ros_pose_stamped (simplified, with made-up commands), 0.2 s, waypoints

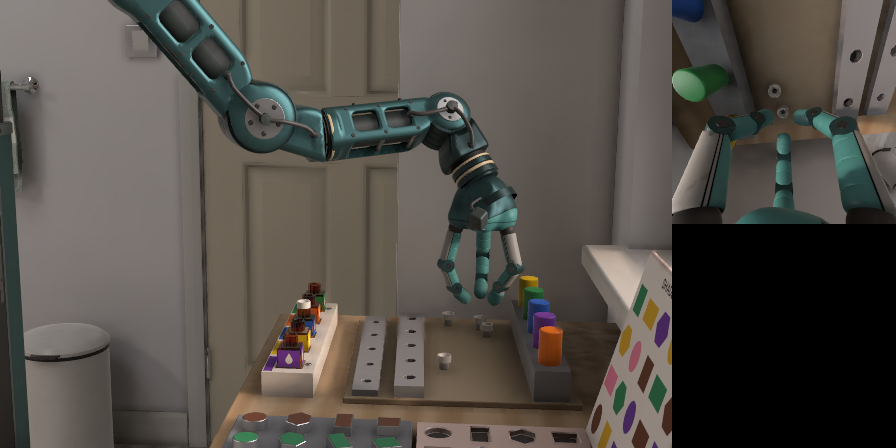R 577 132 62, -1 0 -100, -79 61 1, 28, tips 0 -22 152, 19 11 152, -19 11 153. Base. Camera 471 -1232 422, -7 98 -19, 100 7 0
pose: {position: {x: 0.5765, y: 0.1318, z: 0.0617}, orientation: {x: 0.443, y: -0.897, z: -0.002, w: 0.003}}
gripper: {position: 0.0276}
thumb: {thumb_x: 0.0000, thumb_y: -0.0224, thumb_z: 0.1523}
index: {index_x: 0.0188, index_y: 0.0108, index_z: 0.1521}
middle: {middle_x: -0.0193, middle_y: 0.0111, middle_z: 0.1526}
base: {forward: 0.0000, left: 0.0000, turn_left: 0.000}

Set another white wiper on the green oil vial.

pose: {position: {x: 0.5771, y: 0.1317, z: 0.0595}, orientation: {x: 0.442, y: -0.897, z: -0.001, w: 0.000}}
gripper: {position: 0.0277}
thumb: {thumb_x: 0.0000, thumb_y: -0.0225, thumb_z: 0.1523}
index: {index_x: 0.0186, index_y: 0.0113, index_z: 0.1520}
middle: {middle_x: -0.0196, middle_y: 0.0108, middle_z: 0.1525}
base: {forward: -0.0002, left: 0.0000, turn_left: 0.000}
